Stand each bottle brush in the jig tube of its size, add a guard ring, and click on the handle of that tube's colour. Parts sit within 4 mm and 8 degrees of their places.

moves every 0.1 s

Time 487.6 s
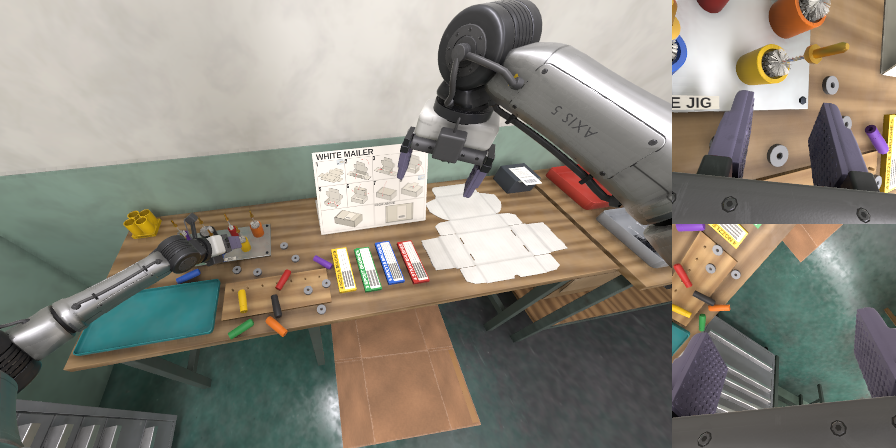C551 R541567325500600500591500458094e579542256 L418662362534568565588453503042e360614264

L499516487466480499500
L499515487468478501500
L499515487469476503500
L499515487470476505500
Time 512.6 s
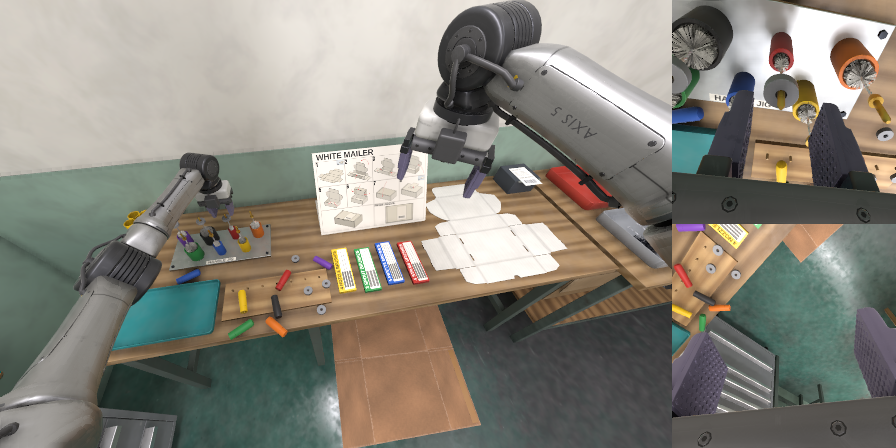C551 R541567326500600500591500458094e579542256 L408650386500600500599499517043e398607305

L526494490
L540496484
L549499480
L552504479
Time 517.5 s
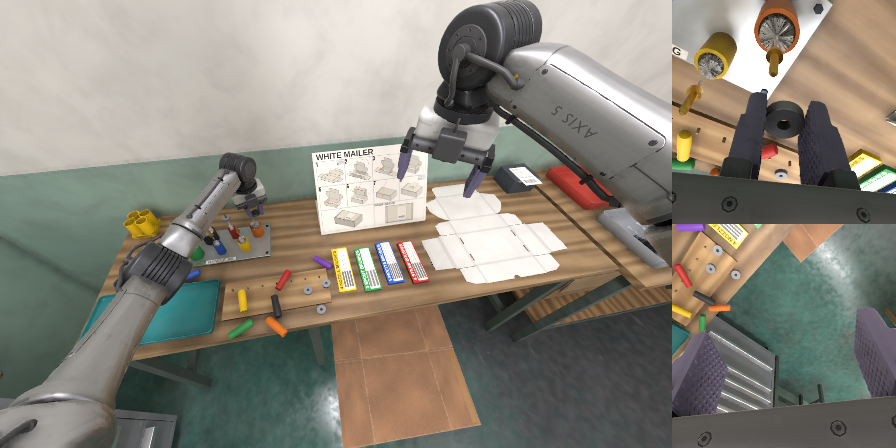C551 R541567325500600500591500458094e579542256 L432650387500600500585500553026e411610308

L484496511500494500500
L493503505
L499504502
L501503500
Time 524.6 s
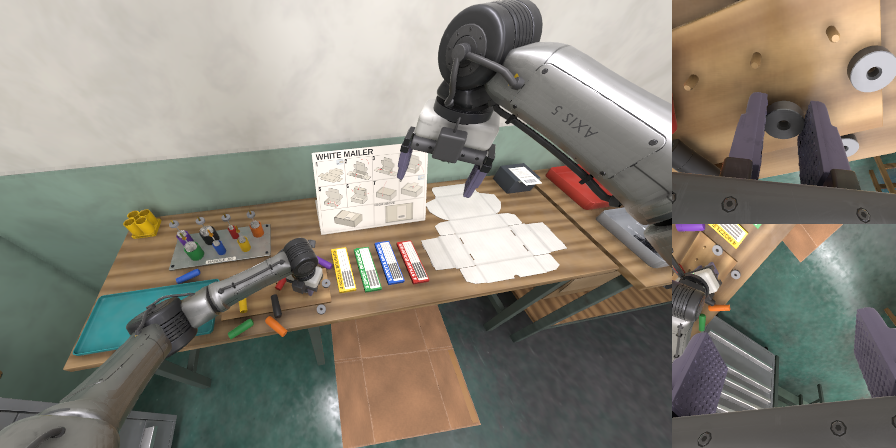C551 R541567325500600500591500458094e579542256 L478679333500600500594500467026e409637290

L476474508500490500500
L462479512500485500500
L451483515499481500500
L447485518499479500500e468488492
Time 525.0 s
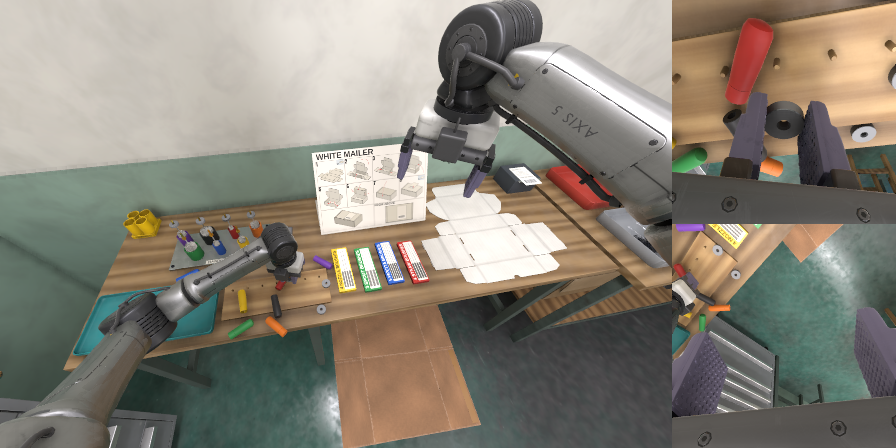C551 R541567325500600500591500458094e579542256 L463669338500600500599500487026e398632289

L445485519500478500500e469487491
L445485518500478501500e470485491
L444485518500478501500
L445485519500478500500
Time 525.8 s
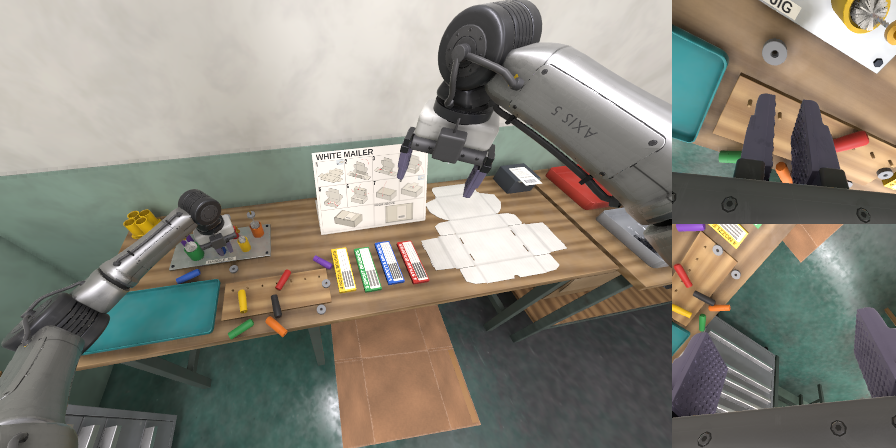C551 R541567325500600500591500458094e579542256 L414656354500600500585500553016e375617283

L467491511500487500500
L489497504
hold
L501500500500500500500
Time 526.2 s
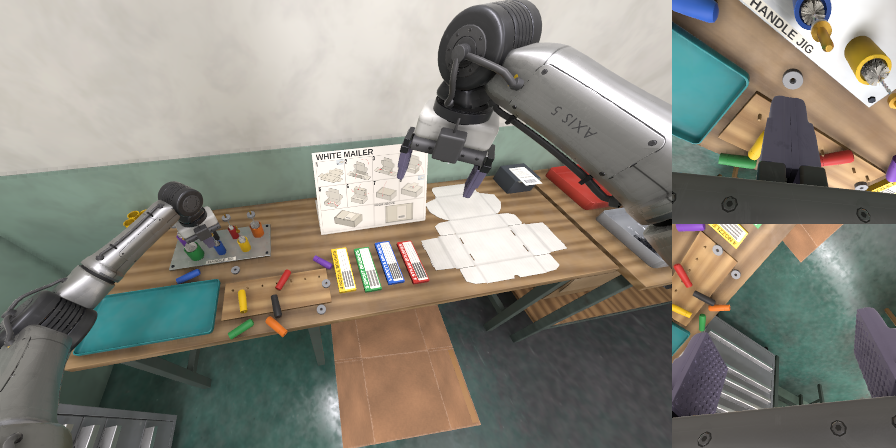C551 R541567325500600500591500458094e579542256 L405653357501600500578500563000e373614282

L499500500500500500540
L501502499500502500540
L504507498500505500540
L510518495500512500540
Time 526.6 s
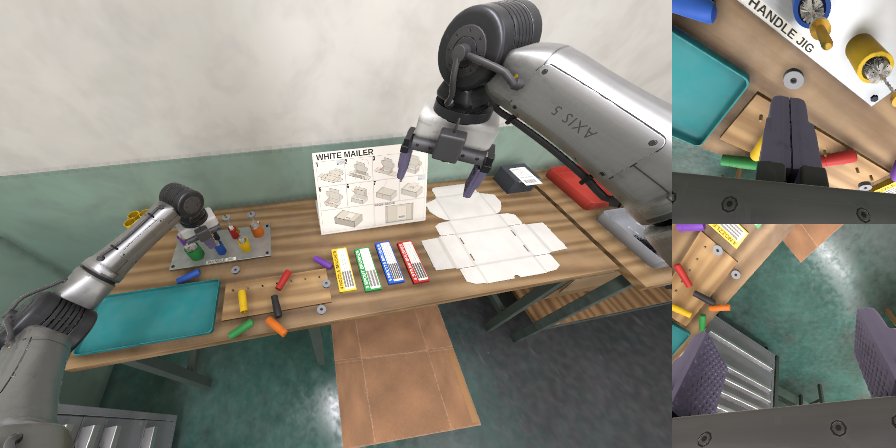C551 R541567325500600500591500458094e579542256 L406655357501600499580500560004e373615282

L516530492500521500538
L519537490500526500500
L520537490501526500500
L515528492501520500500
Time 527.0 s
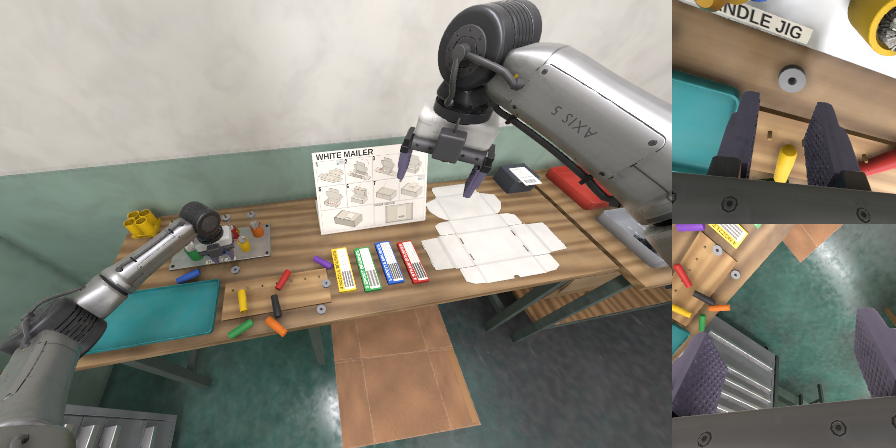C551 R541567325500600500591500458094e579542256 L414669353500600500596500528040e375620281

L508516496500512500500
L503507498500505500500
hold
L500500500500500500500
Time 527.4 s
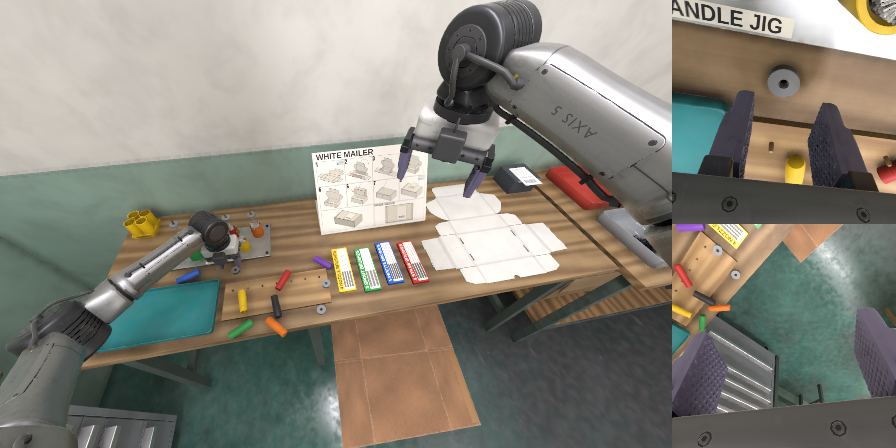C551 R541567325500600500591500458094e579542256 L416674351500600500598500517042e376621280

hold
hold
hold
L500503500
L500507500
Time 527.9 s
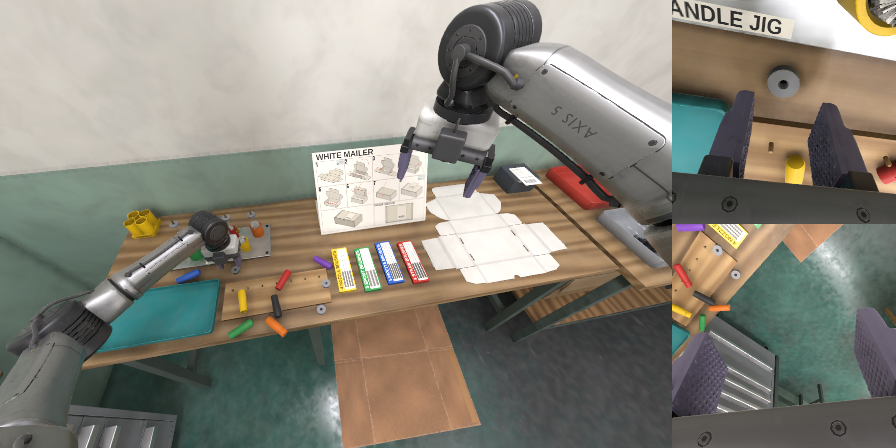C551 R541567325500600500591500458094e579542256 L416674352500600500599500517042e376621281

L499513500
L499519500
L500521500
L501520500
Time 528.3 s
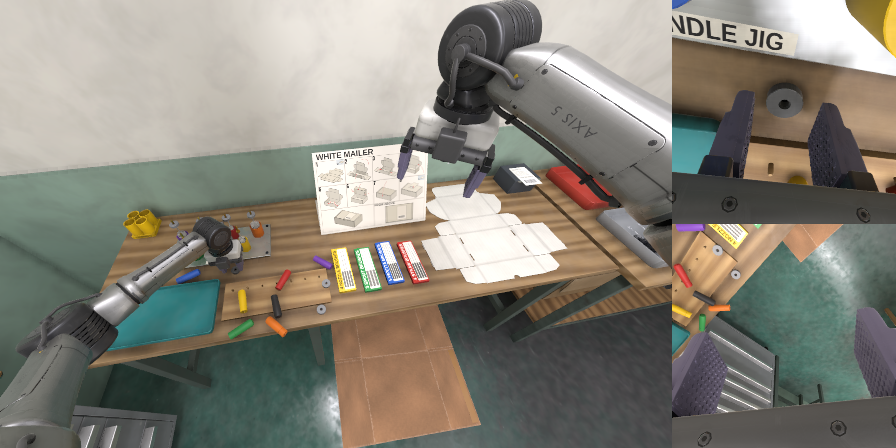C551 R541567325500600500591500458094e579542256 L416682352500600500599500517042e378624280

L500515500
L500509500500500500464
hold
L500501500
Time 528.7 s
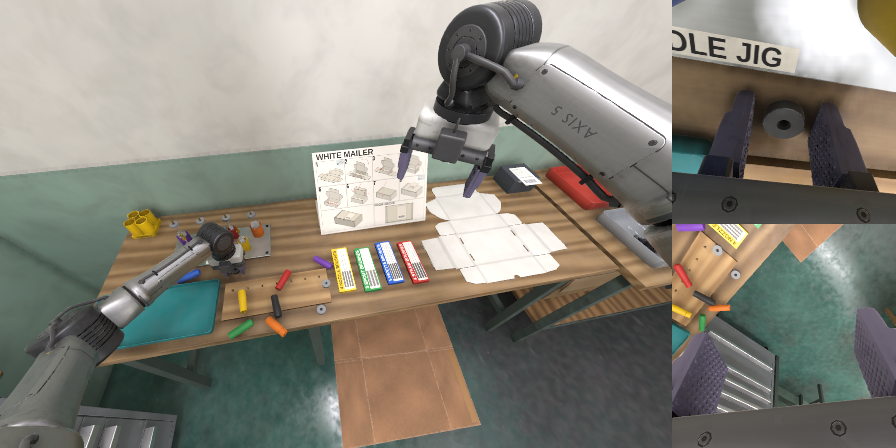C551 R541567325500600500591500458094e579542256 L416686352500600500598500517042e379626280

hold
hold
hold
hold
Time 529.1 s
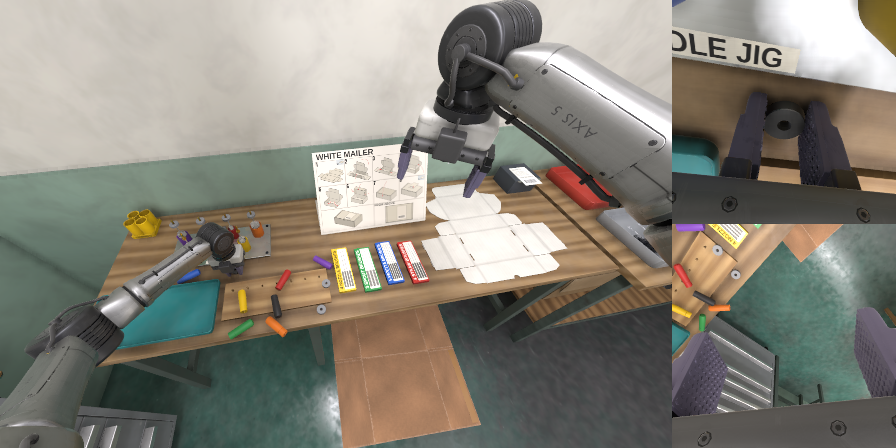C551 R541567325500600500591500458094e579542256 L416686352500600500598500517026e379626280

hold
L500500500500500500490
L500500500500500500490
L500499500500500500490
L500495500
L500489500
L499477501
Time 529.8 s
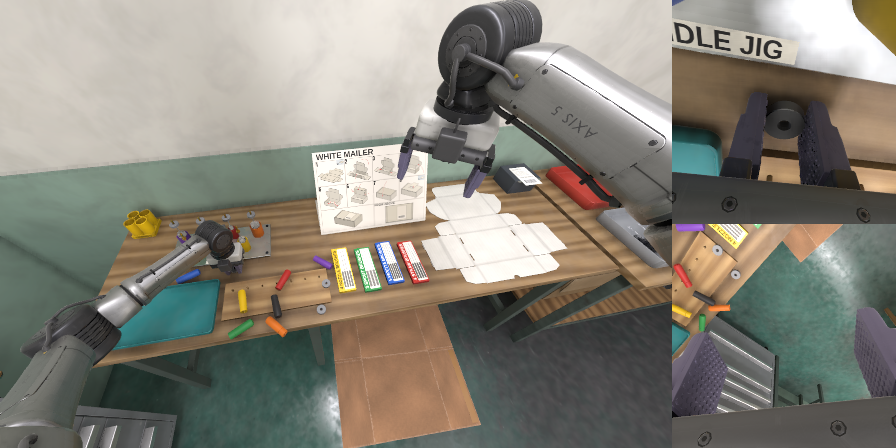C551 R541567325500600500591500458094e579542256 L416683352500600500598500517026e379625280

L496465502
L485454506
L475449510
L465449513e486475503
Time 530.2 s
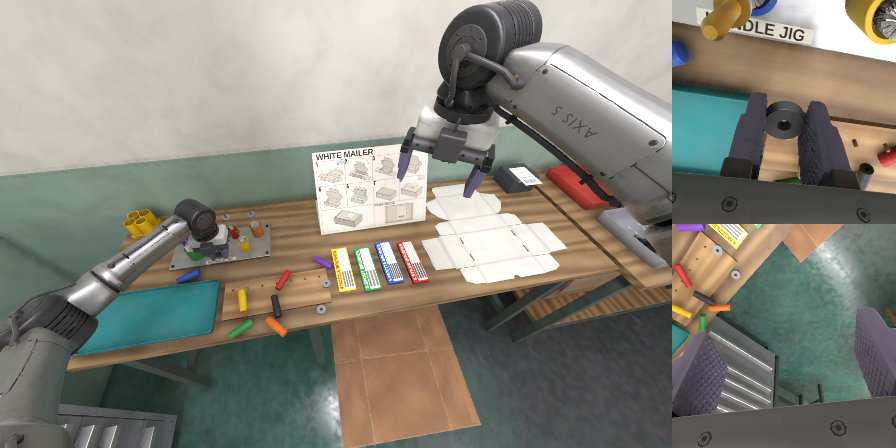C551 R541567325500600500591500458094e579542256 L410665354500600500598500517026e372616281

L459453516
L457462517
L457471517
L459483515
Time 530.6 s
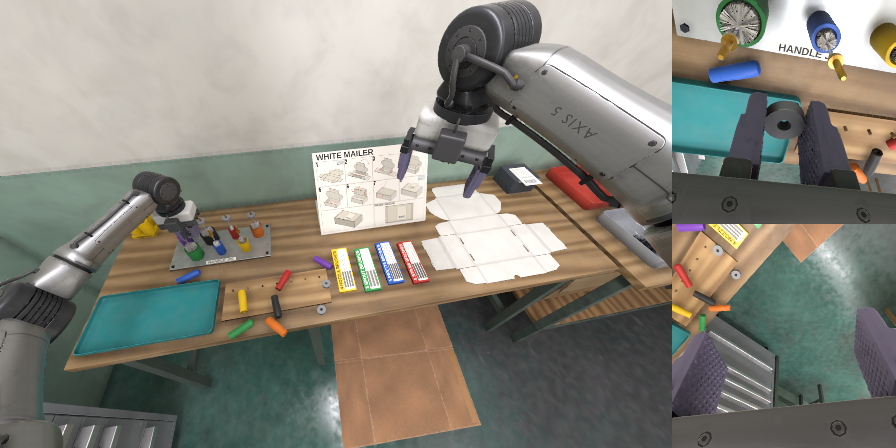C551 R541567325500600500591500458094e579542256 L391648361500600500598500517026e368606283

L463493514
L475503510
L486510506
L494511502
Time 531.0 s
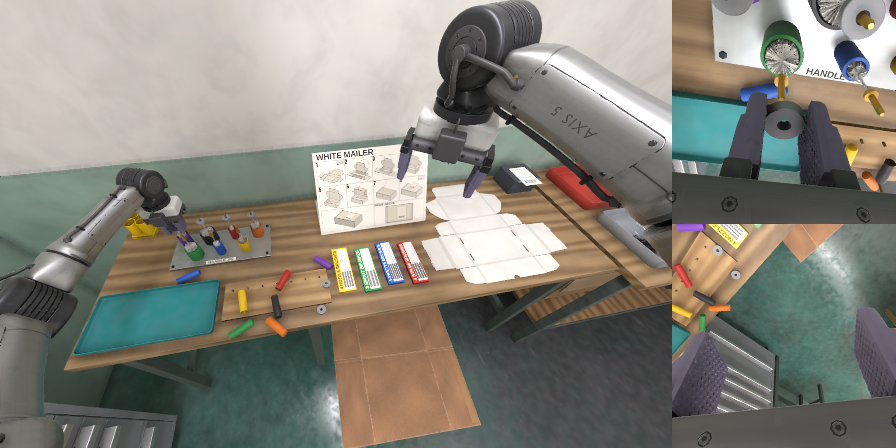C551 R541567325500600500591500458094e579542256 L379649366500600500598500517026e369604285

L499508500
L500504500
hold
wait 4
L501500500
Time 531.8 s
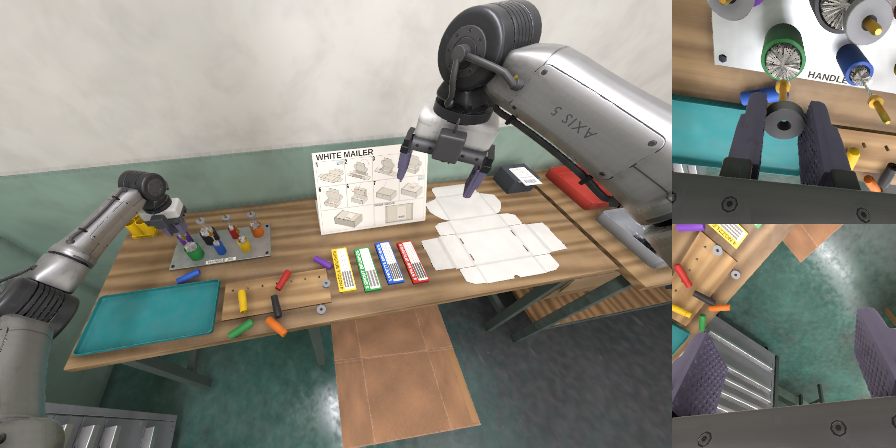C551 R541567325500600500591500458094e579542256 L379650366500600500598500517026e370605285

hold
hold
hold
L499502500
L499505500
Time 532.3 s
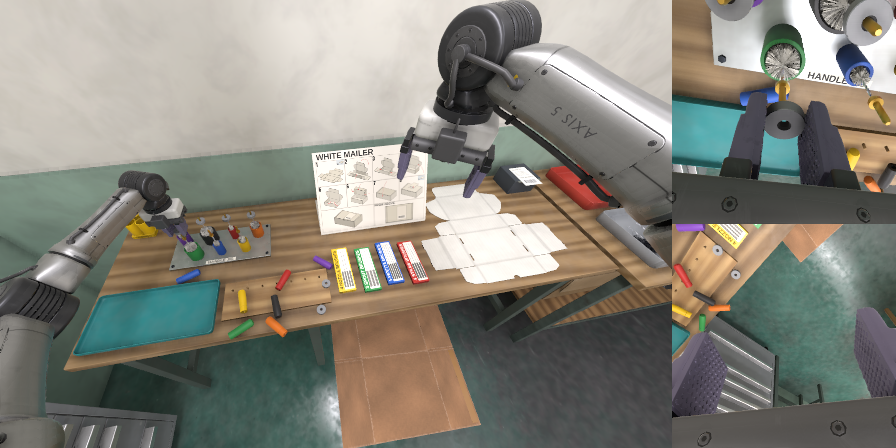C551 R541567325500600500591500458094e579542256 L379651366500600500598500517026e370605285

L499508500
L500508500
L500509500
L500510500
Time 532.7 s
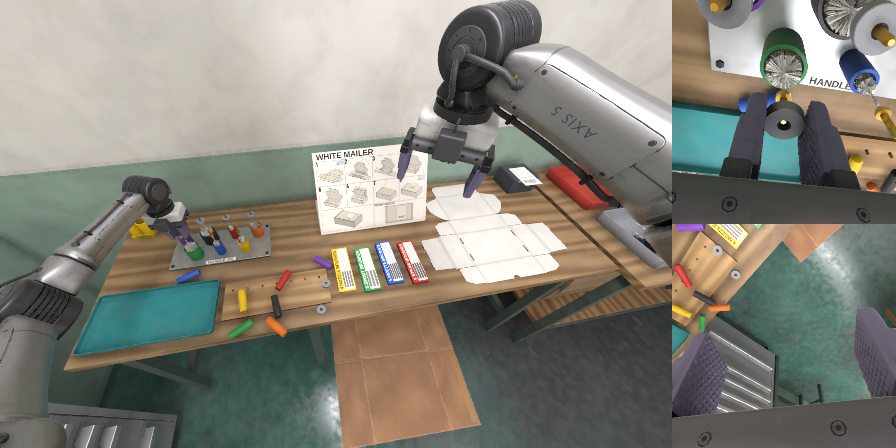C551 R541567325500600500591500458094e579542256 L379655366500600500598500517026e370607285

L500510500
L500509500
L500507500
L500505500
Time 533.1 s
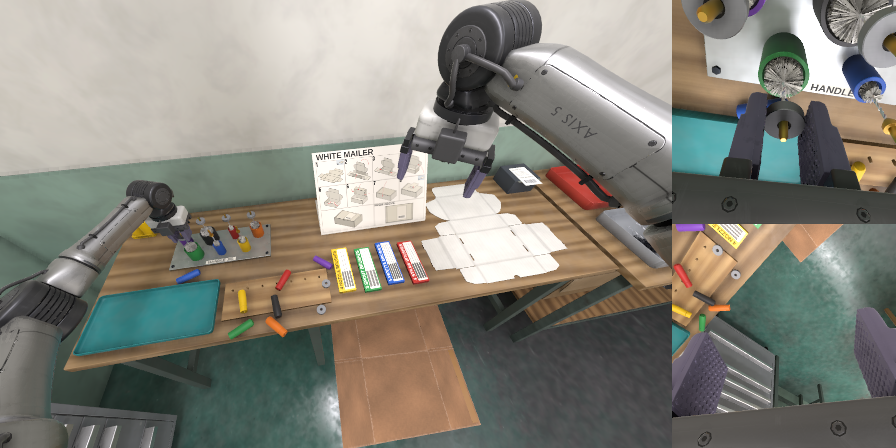C551 R541567325500600500591500458094e579542256 L379658366500600500598500517026e371608285

L500503500
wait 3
L500500500500500500511
hold
hold
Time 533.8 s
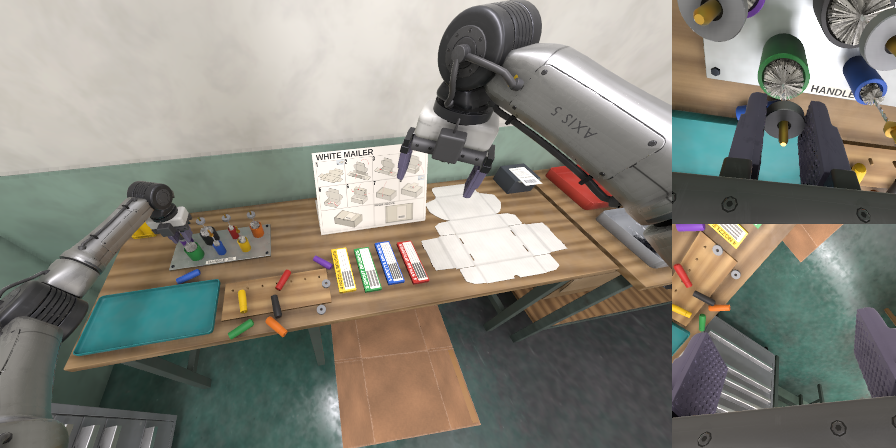C551 R541567325500600500591500458094e579542256 L379659366500600500598500517026e371609285

hold
hold
hold
L500497500500500500506
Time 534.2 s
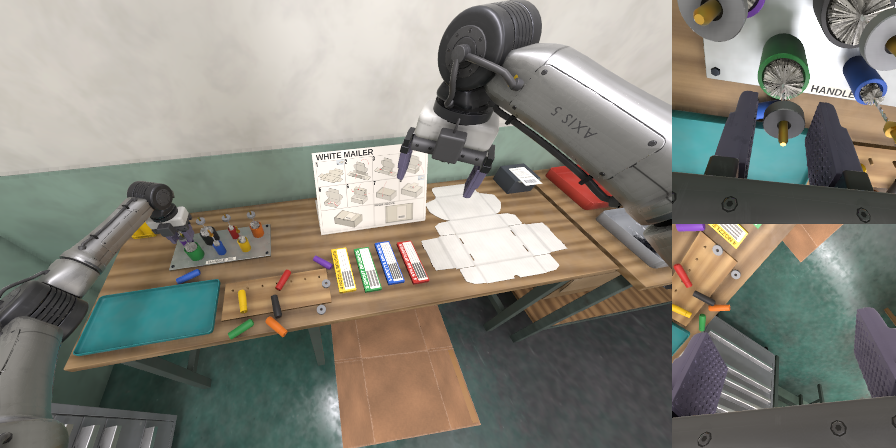C551 R541567325500600500591500458094e579542256 L379659366500600500598500517037e371609285

L500493500
L500485500
L500474501
L503472500
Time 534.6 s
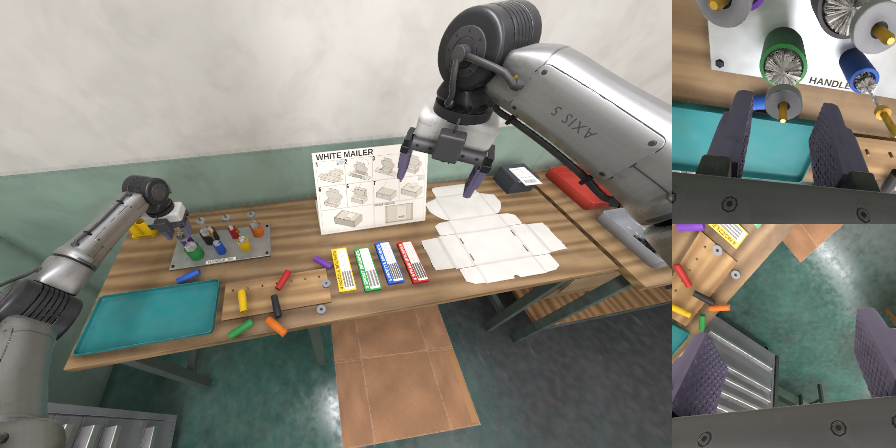C551 R541567325500600500591500458094e579542256 L379652366500600500598500517043e370606285

L509478498
L522490494
L538502490
L549511488
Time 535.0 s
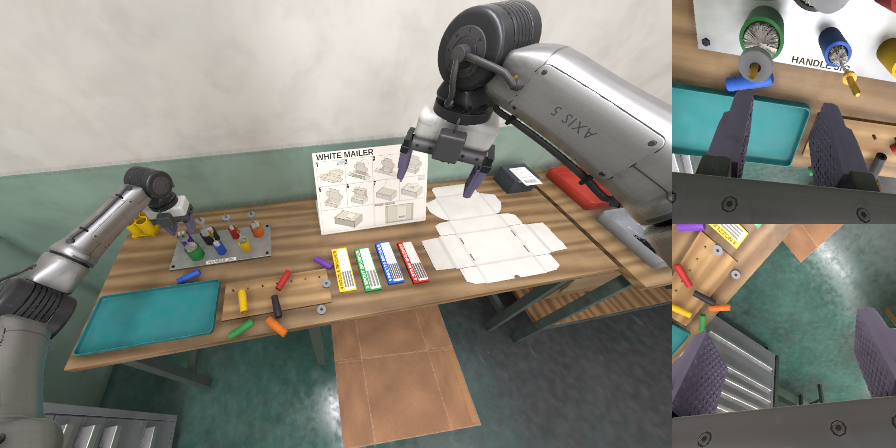C551 R541567325500600500591500458094e579542256 L388647363500600500598500517043e369605284

L555514487
L557514487
L557513486
L557513486
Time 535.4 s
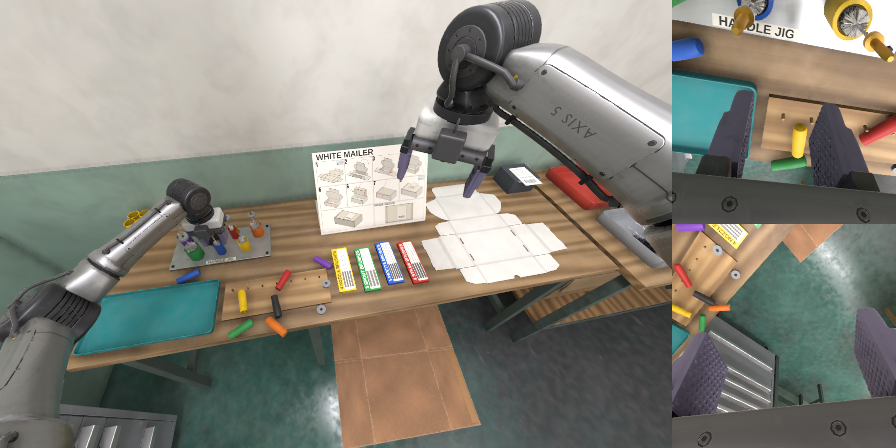C551 R541567325500600500591500458094e579542256 L413653358500600500598500517043e375613286

L557514486
L557513487
L557513487e531524508
L557514486
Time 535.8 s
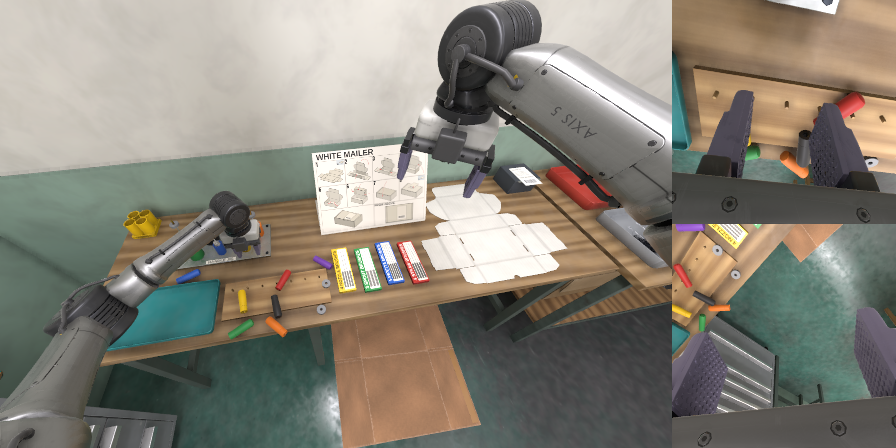C551 R541567325500600500591500458094e579542256 L435658352500600500598500517043e387623289

L557514486
L556513486
L557513487
L557513486
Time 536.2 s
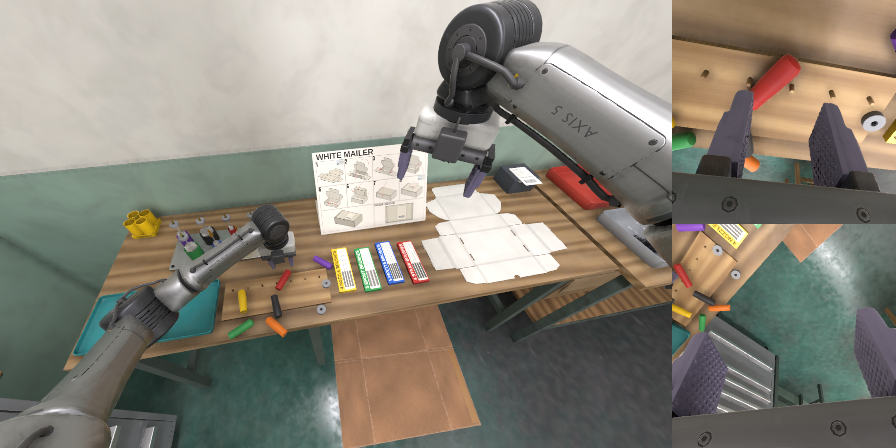C551 R541567325500600500591500458094e579542256 L463665345500600500598500517043e403631292

L557513486
L553513487e542514501
L549511488
L537509491
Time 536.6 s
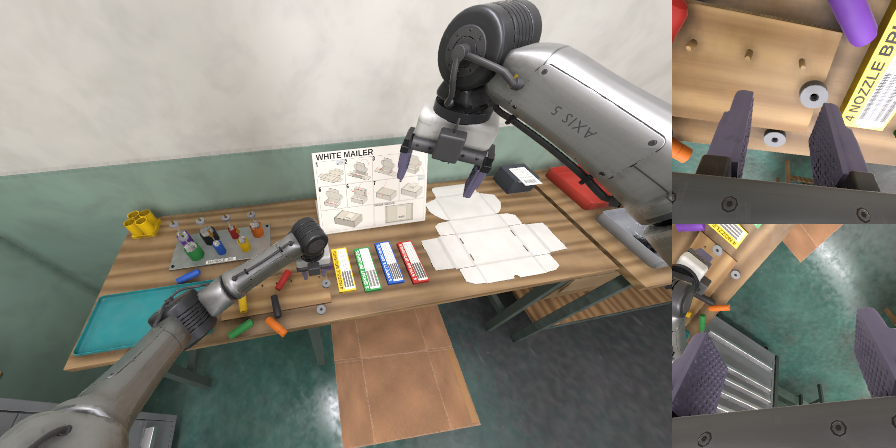C551 R541567325500600500591500458094e579542256 L487670340500600500598500517043e421637293

L521505495
L508502498
hold
L501500500
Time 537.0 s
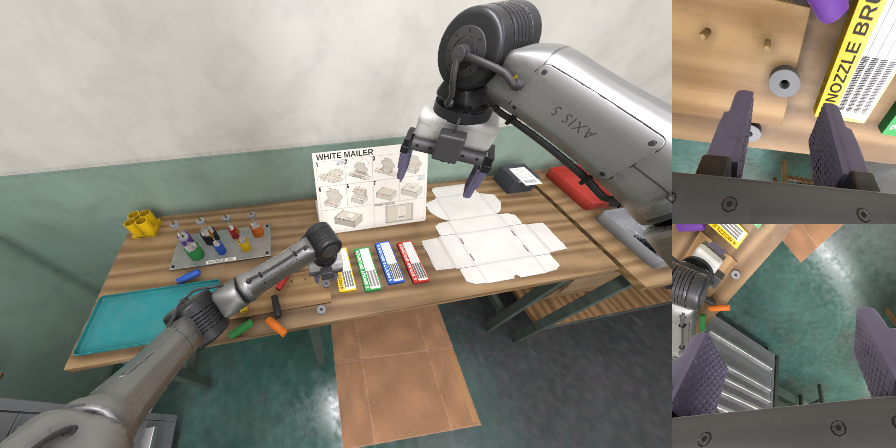C551 R541567325500600500591500458094e579542256 L493672338500600500598500517043e426638294

hold
L500500500
L499502500
L499505500
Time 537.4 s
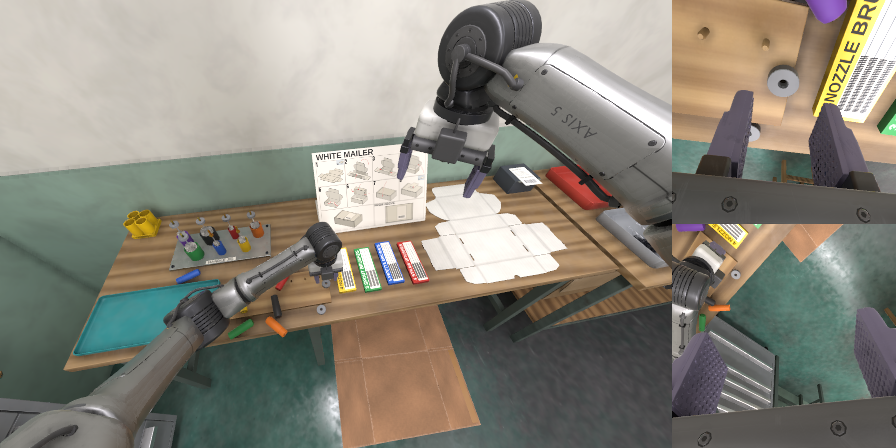C551 R541567325500600500591500458094e579542256 L493672338500600500598500517043e426638293

L500510500
L500516500
L500520500
L500522500
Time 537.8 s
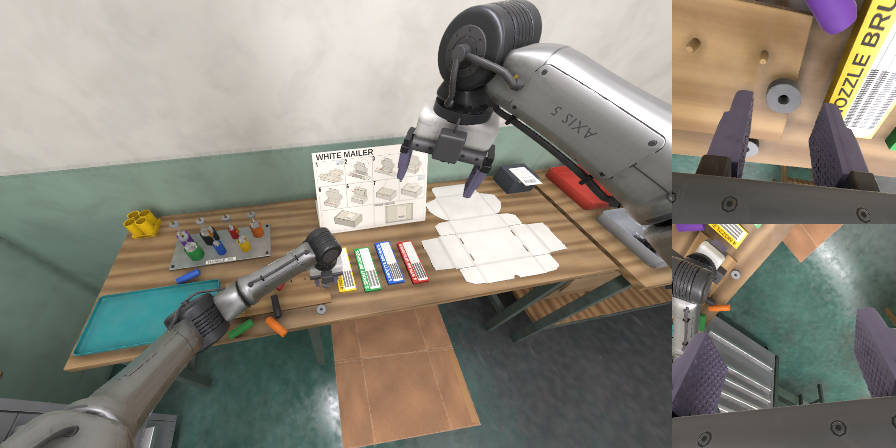C551 R541567325500600500591500458094e579542256 L493677338500600500598500517043e426639292

L500518500
L500512500
L500506500501500500463
L500502500
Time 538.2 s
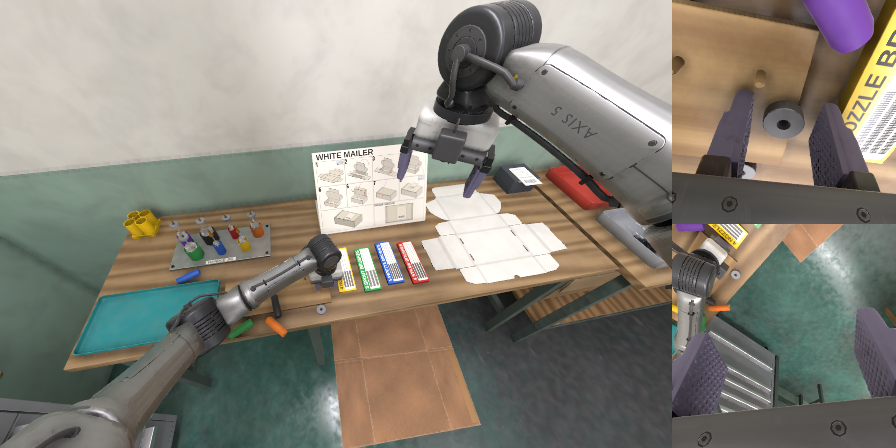C551 R541567325500600500591500458094e579542256 L493684338500600500598500517043e427640291

L500500500500500500500
hold
hold
hold
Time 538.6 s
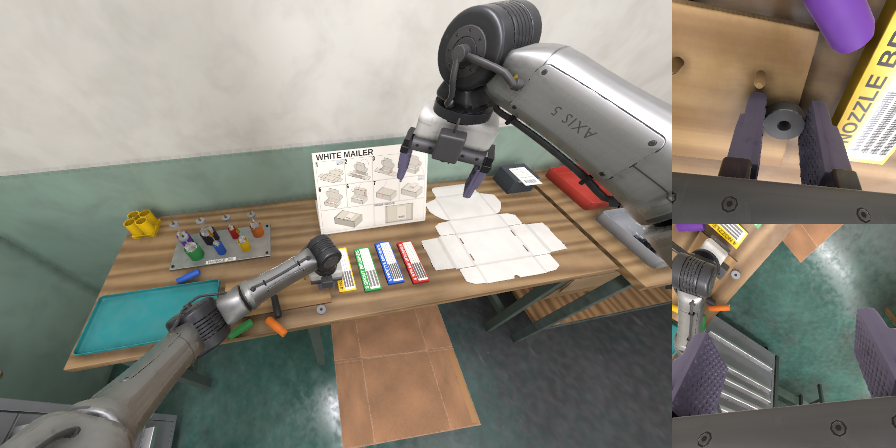C551 R541567325500600500591500458094e579542256 L493684338500600500599500517026e427640291

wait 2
L500500500500500500490
L500500500500500500490
L500497500500500500490
L500493500
L497485501
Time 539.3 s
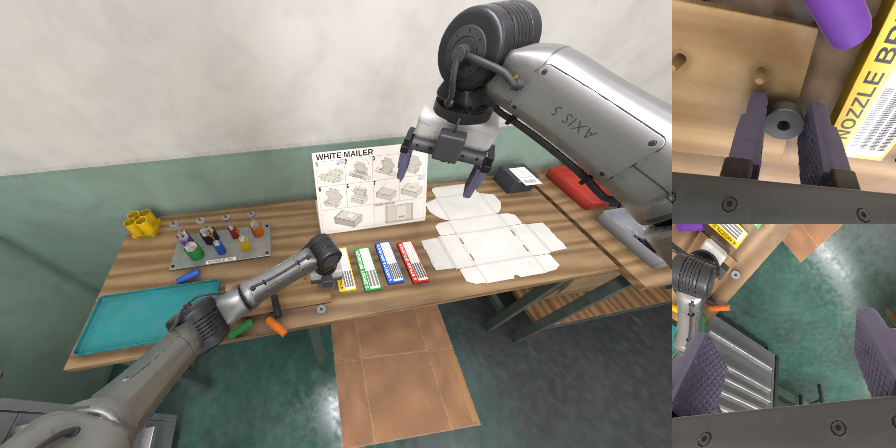C551 R541567325500600500591500458094e579542256 L493683338500600500598500517026e426640291

L493475503500498500500
L481472507500495500500
L464476512500491500500
L451481516499487500500e468494498
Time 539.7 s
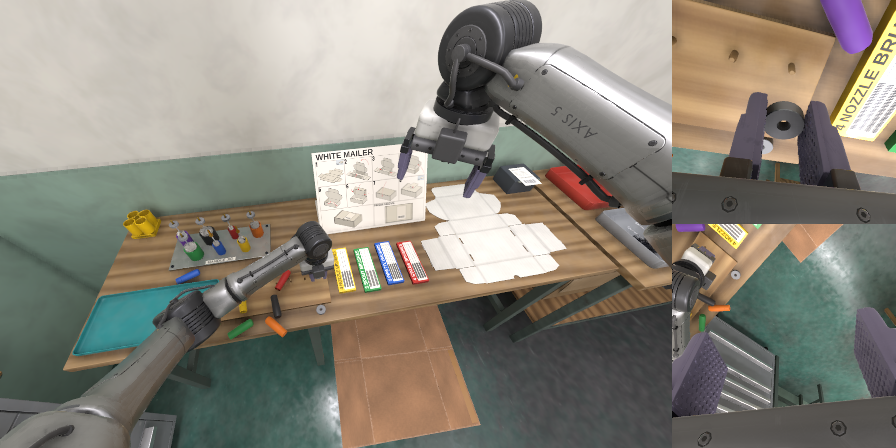C551 R541567325500600500591500458094e579542256 L484672341500600501597500525026e419637293

L445483518499485500500
L444483519500485500500
L442482520500485501500
L442483519500484501500
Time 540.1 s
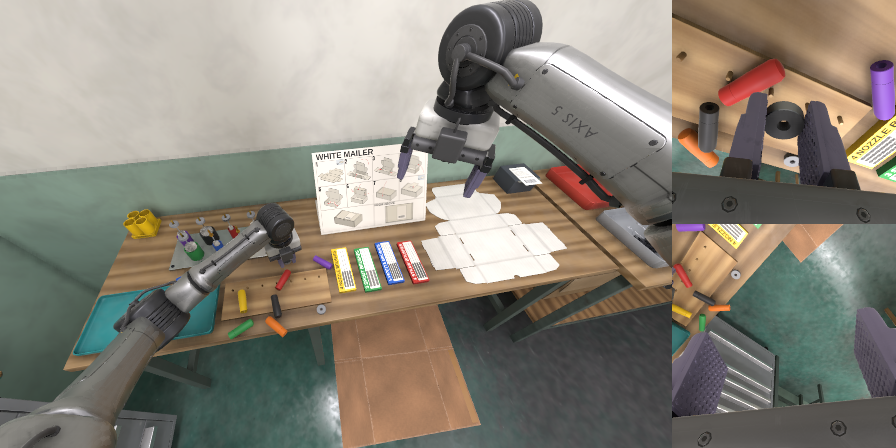C551 R541567325500600500591500458094e579542256 L460664350500600500589500546026e404632292

L443483519500484500500
L443484519500485500500
L442483520500485500500e476485496
L442483520500485501500e479485497
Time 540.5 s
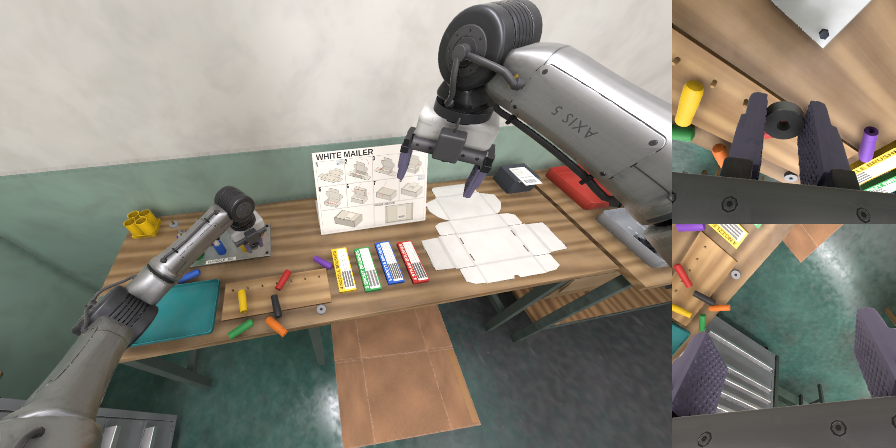C551 R541567325500600500591500458094e579542256 L434656358501600500575500566026e391625290

L443483519500485501500
L444483519500485500500
L446484518500485500500
L454489515500488501500
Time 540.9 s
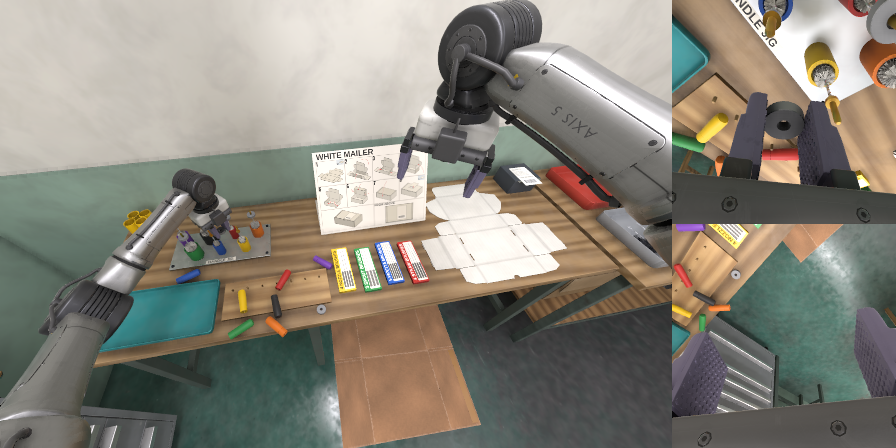C551 R541567325500600500591500458094e579542256 L409649366501600499558500582026e383617290

L468498511501492501500
L482504506501495500500
L493506502
L499504501
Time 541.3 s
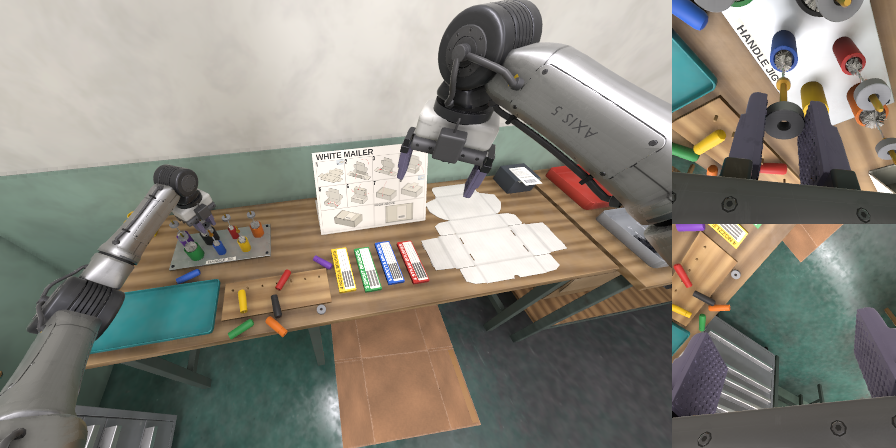C551 R541567325500600500591500458094e579542256 L399649370501600500550499586026e382615290

hold
hold
hold
L500503500
L500506500
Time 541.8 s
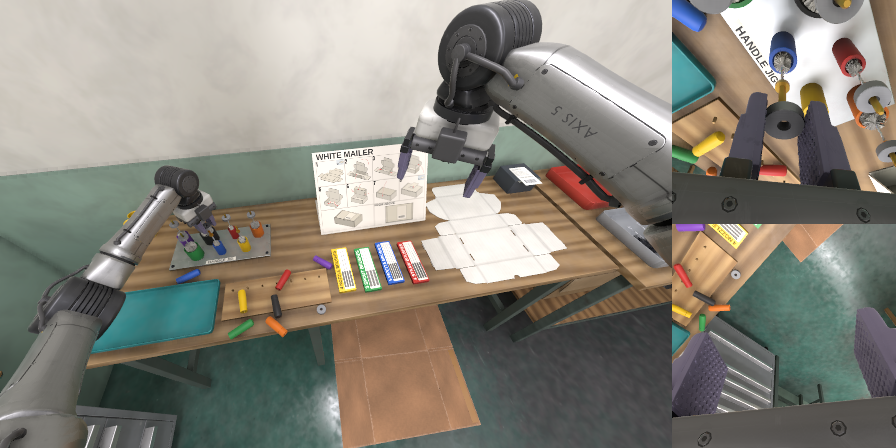C551 R541567325500600500591500458094e579542256 L399650370500600500550499586026e382615291

L500508499
L500508499
L500510500
L500511500
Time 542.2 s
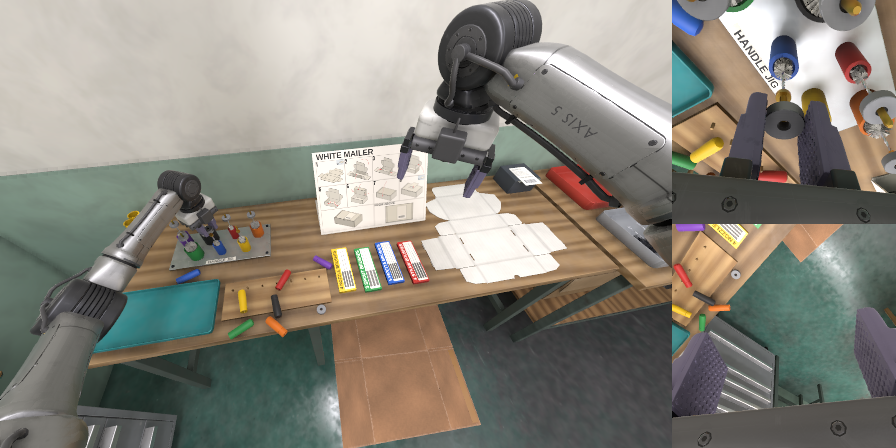C551 R541567325500600500591500458094e579542256 L399654370500600500550500586026e382617290

L500510500
L500509500
L500507500
L500505500
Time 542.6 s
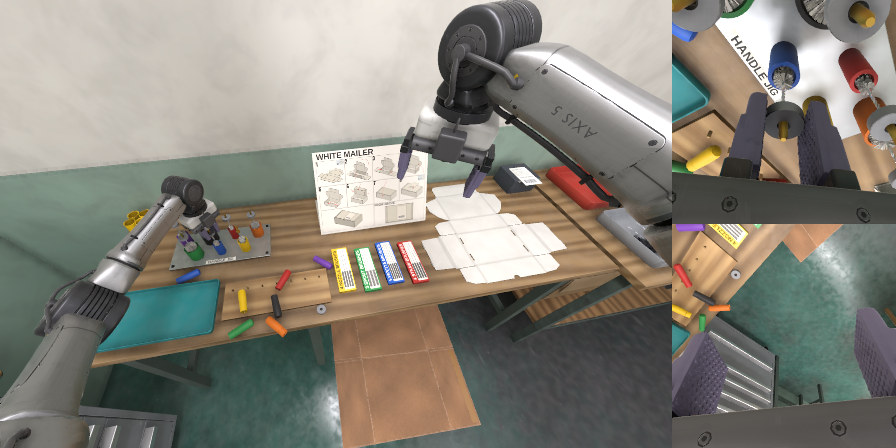C551 R541567325500600500591500458094e579542256 L399658370500600500550500586026e383618290

hold
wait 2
L500500500500500500511
hold
hold
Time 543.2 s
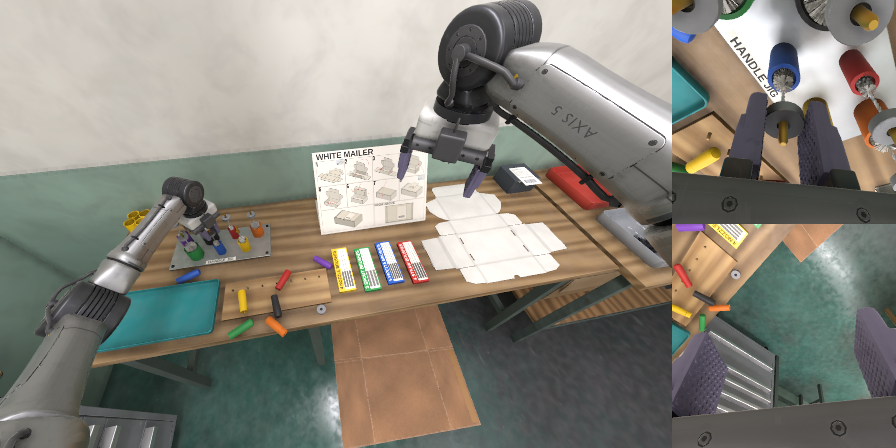C551 R541567325500600500591500458094e579542256 L399659370500600500550500586026e383618289

hold
hold
hold
L500497500500500500506
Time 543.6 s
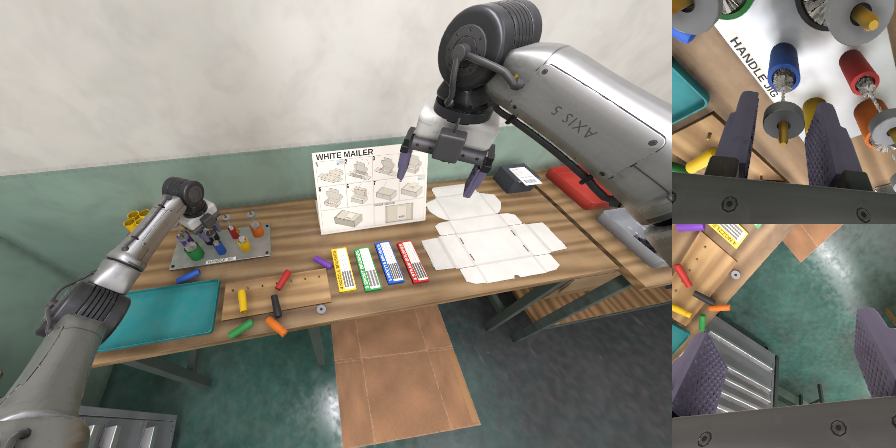C551 R541567325500600500591500458094e579542256 L399658370500600500550500586041e383618289

L500493500
L502487499
L505481498500501500500
L514485492499504500500
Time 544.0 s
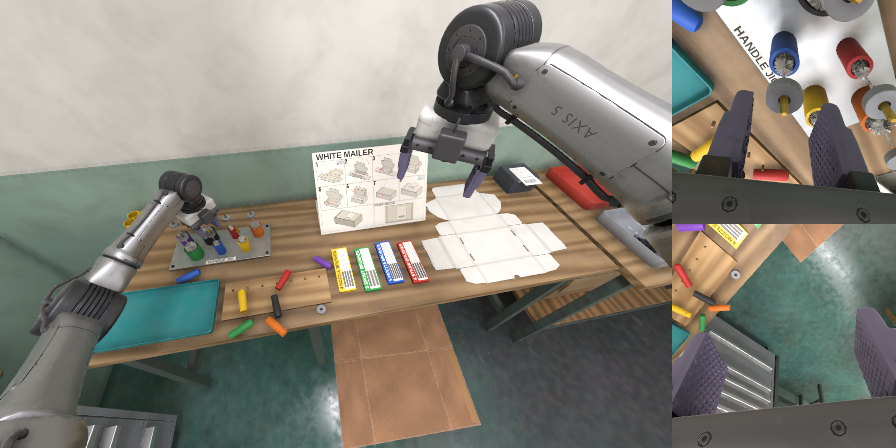C551 R541567325500600500591500458094e579542256 L400653369500600500551499586043e382617290

L527496484500508500500
L540507476500511500500
L548512471499513500500e505518491
L551514470499514500500e509520492
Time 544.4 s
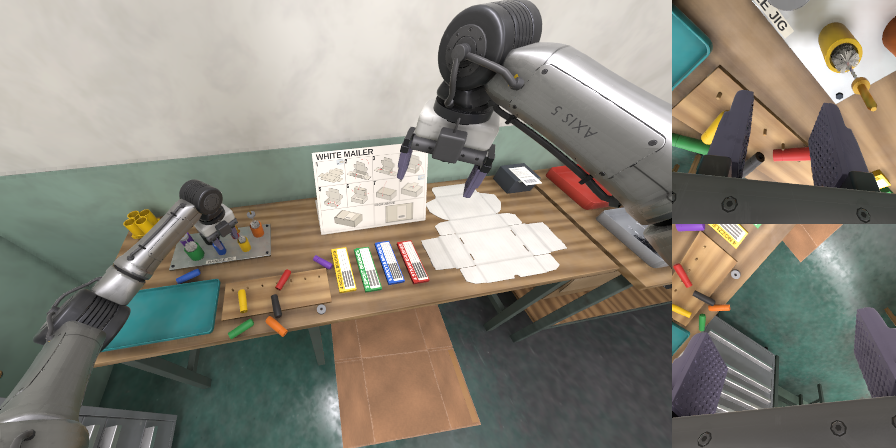C551 R541567325500600500591500458094e579542256 L419655358500600500566500575043e382621287

L553514470500514500500e510517494
L552514470500514500500e507508499
L552515470500515500500e510508501
L552514470500515499500
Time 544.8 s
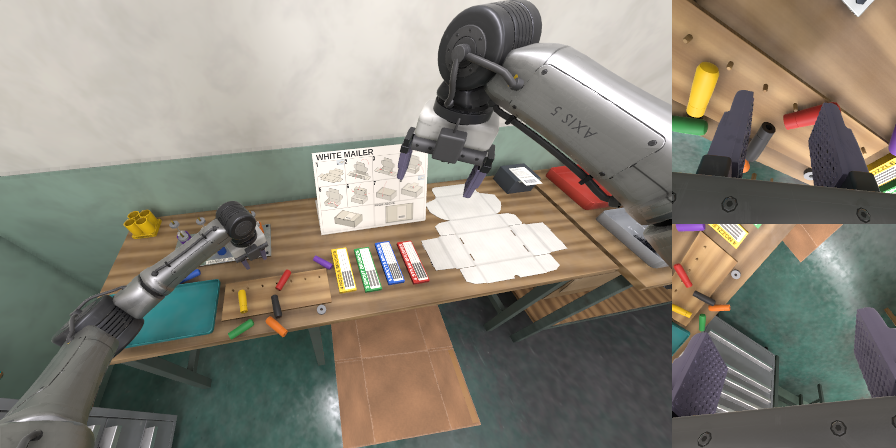C551 R541567326500600500591500458094e579542256 L442661345499600501581500559043e386627285

L553514470499514499500
L552514470499514500500
L551513471500514500500
L551513470500514500500
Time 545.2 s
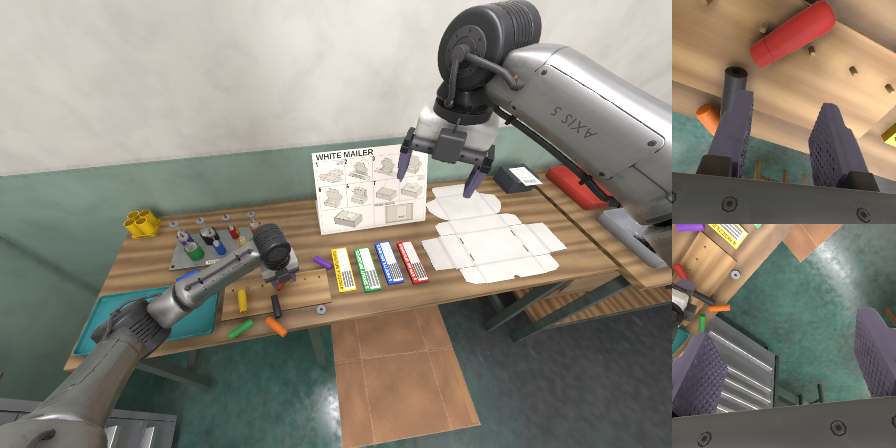C551 R541567325500600500591500458094e579542256 L465667331499600500592500540043e397634286

L552514470500514500500
L550513471500514499500e534518499
L545512474500513499500
L534509480500510500500
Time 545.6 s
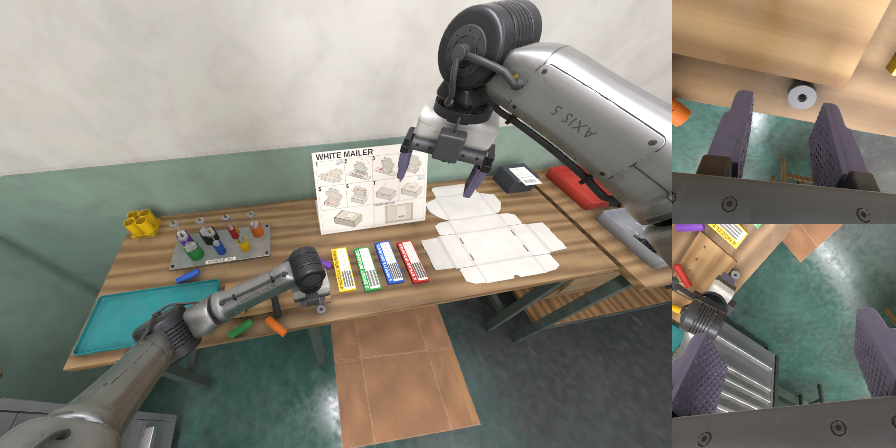C551 R541567325500600500591500458094e579542256 L486673319500600500598500520043e411641286

L520505489500505500500
L509502495500502500500
hold
hold
